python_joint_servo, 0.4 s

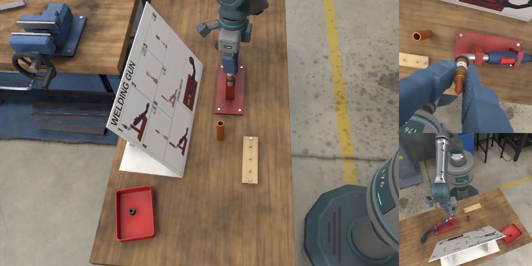R joints 16 36 76 0 67 166, 643 -176 209, 0 0 -100, -4 -100 0, 14. Torso joints 138. Base. Camera 568 439 928, 14 -47 -87, -98 -19 -6
arm.servo_j([0.281, 0.637, 1.327, 0.002, 1.177, 2.896])
arm.gripper.move(0.014)
torso.move(0.138)
base.move(0.000, 0.000, 0.000)

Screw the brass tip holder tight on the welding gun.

arm.servo_j([0.282, 0.635, 1.330, 0.005, 1.174, 2.892])
arm.gripper.move(0.029)
